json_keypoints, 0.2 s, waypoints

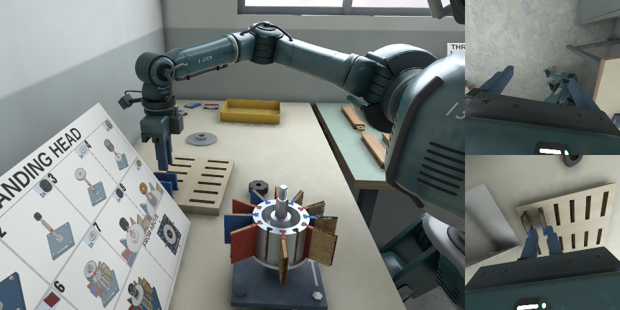R 542 -245 95, -1 -1 -100, -27 -96 1, 19. L -3 561 175, -1 0 -100, 84 -54 -1, 110. Base. Camera 472 428 449, -11 -88 -45, -99 12 0
{"right": {"points": [542.8, -243.7, 214.6, 547.2, -225.7, 94.5, 536.7, -263.3, 94.8]}, "left": {"points": [-2.3, 560.5, 294.9, 51.4, 526.0, 174.2, -58.1, 596.0, 175.5]}, "base": [0.0, 0.0, 0.000]}

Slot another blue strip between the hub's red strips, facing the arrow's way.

{"right": {"points": [543.3, -246.5, 210.0, 548.2, -228.6, 89.8, 537.6, -266.6, 90.2]}, "left": {"points": [-2.3, 560.8, 294.8, 51.3, 526.3, 174.2, -58.2, 596.3, 175.4]}, "base": [-0.1, 0.0, 0.000]}
